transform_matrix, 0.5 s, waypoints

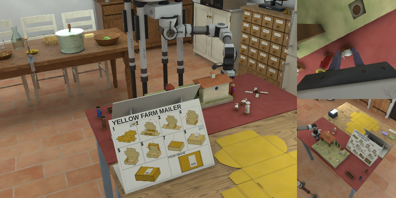R 687 173 30, -1 0 -100, -96 27 1, 34. Base. Camera 2069 -923 847, -82 33 -46, 40 92 -5
matrix: -0.266 -0.964 -0.005 0.687 -0.964 0.266 0.001 0.173 0.001 0.005 -1.000 0.030; gripper: 0.034
base: 0.000 0.000 0.000

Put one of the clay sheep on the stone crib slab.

matrix: -0.460 -0.888 -0.003 0.678 -0.888 0.460 0.002 0.173 0.000 0.004 -1.000 0.134; gripper: 0.024
